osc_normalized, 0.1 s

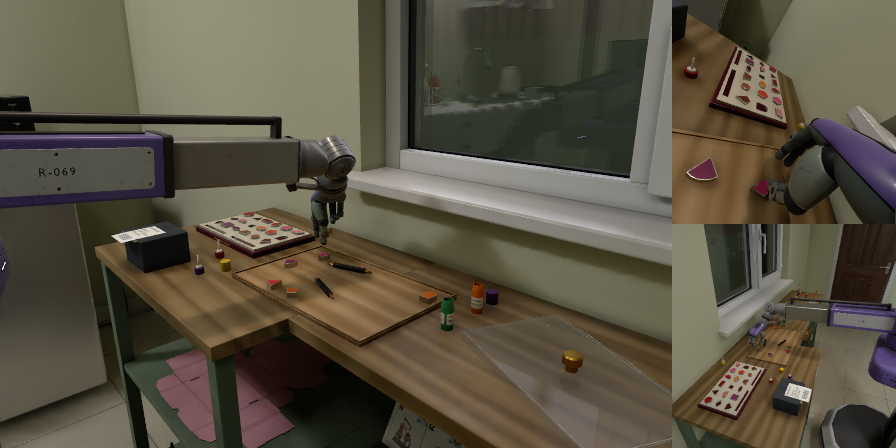R 743 241 61, 1 4 -100, 27 96 4, 27, tips 15 27 122, 24 69 123, 6 68 123, -8 31 78, -18 32 71. Base. Camera 307 -787 429, 40 87 -29, 90 -43 -3

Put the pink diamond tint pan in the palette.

[-0.001, -0.017, -0.030, 0.009, 0.003, -0.007, 0.42, 0.000, 0.000, 0.000, 0.000, 0.000, 0.000, 0.000, 0.000, 0.000, 0.000, 0.000, 0.000, 0.000, 0.000, 0.000, 0.000, 0.000, 0.000]
